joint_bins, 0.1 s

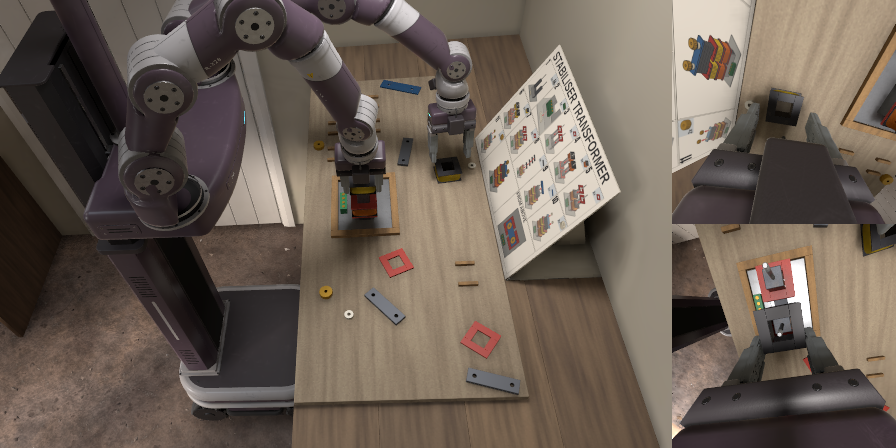R joints -15 23 27 106 29 23 78, 396 -54 145, -1 20 -98, 100 1 -1, 56. L joints -7 62 15 53 12 48 -83, 595 85 85, 2 -16 -99, -99 -12 0, 68. Torso joints 817. Base. Camera 428 -837 1007, -8 62 -78, 100 1 -9

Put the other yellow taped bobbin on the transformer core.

128 128 129 128 130 128 125 124 128 130 128 127 127 126 128 184 128 128 128 128
